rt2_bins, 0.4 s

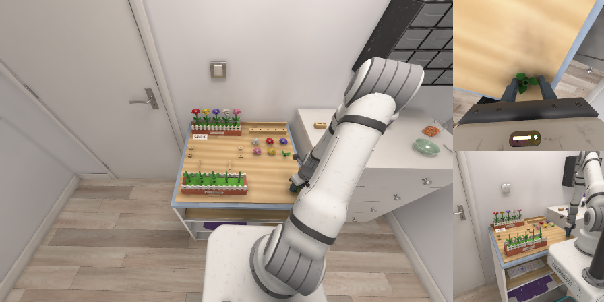R 395 -184 28, 0 0 -100, 42 -91 0, 44. Base. Head 2 51. Camera 0 152 793, 63 2 -78, 3 -100 0

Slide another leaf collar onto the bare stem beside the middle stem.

0 128 129 138 128 128 128 160 128 128 128 128 128
